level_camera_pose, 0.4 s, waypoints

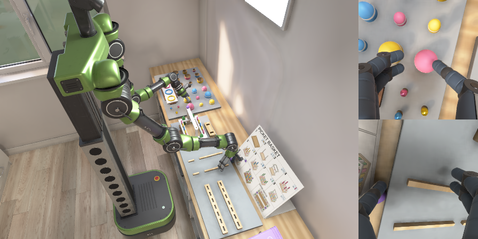R 214 1275 836, -23 96 -19, -73 -29 -61, 100, tips 0 -60 145, 12 58 147, -12 58 147. L -7 1203 1395, 39 87 29, 40 12 -91, 43, tips 0 31 145, 12 -30 146, -12 -29 146. Base. Camera 2070, -5 71 70, 100 7 0
R554819459477596481427471439100t500500500i500500500m500500500 L498801599539587529540512409043t500500500i500500500m500500500 B500500500

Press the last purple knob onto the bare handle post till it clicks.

R553819462477596481427471439100t500499500 L498801599539587529540512409044 B499500500
